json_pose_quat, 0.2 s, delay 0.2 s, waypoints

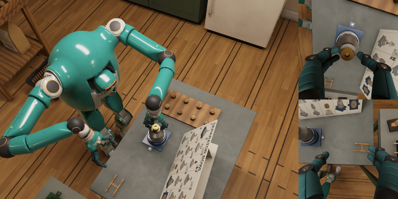R 432 -270 199, 47 13 -87, 25 -97 0, 97, tips 0 -57 146, 12 57 146, -12 57 146. L 492 0 137, -1 1 -100, 93 38 0, 43, tips 0 30 145, 12 -30 146, -12 -30 147. Base. Camera 950 -455 1397, -40 37 -84, 76 65 -7
{"right": {"position": [0.432, -0.270, 0.199], "rotation": [0.034, -0.960, -0.124, -0.249], "gripper": 0.097, "thumb": [0.000, -0.057, 0.146], "index": [0.012, 0.057, 0.146], "middle": [-0.012, 0.057, 0.146]}, "left": {"position": [0.492, 0.000, 0.137], "rotation": [0.004, -0.559, -0.829, -0.002], "gripper": 0.043, "thumb": [0.000, 0.030, 0.145], "index": [0.012, -0.030, 0.146], "middle": [-0.012, -0.030, 0.147]}, "base": [0.000, 0.000, 0.000]}

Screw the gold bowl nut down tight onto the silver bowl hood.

{"right": {"position": [0.432, -0.269, 0.200], "thumb": [0.000, -0.058, 0.146], "index": [0.012, 0.057, 0.147], "middle": [-0.012, 0.057, 0.147]}, "left": {"rotation": [0.004, -0.462, -0.887, 0.000], "thumb": [0.000, 0.031, 0.146], "index": [0.012, -0.029, 0.146]}}
